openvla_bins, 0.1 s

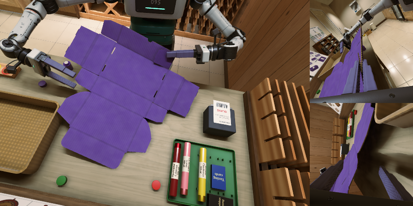R -365 -102 713, 86 46 22, -40 33 85, 95. L 66 -223 733, -99 -1 14, 12 -52 84, 8. Base. Camera 1555, 8 -47 -88

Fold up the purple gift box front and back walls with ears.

140 133 129 127 130 127 190 128 128 128 128 128 128 0 128 128 128
